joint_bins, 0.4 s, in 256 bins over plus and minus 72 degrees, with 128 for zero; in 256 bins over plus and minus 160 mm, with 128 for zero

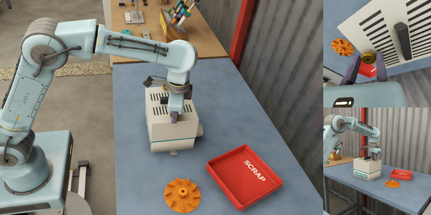R joints 3 25 2 81 -27 89 -12, 585 -14 166, -1 0 -100, 26 97 0, 39. Torso joints 394. Base. Camera 437 -581 715, 13 72 -68, 99 -15 3

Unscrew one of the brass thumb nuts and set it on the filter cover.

118 131 110 123 135 131 204 137 128 128 128 128
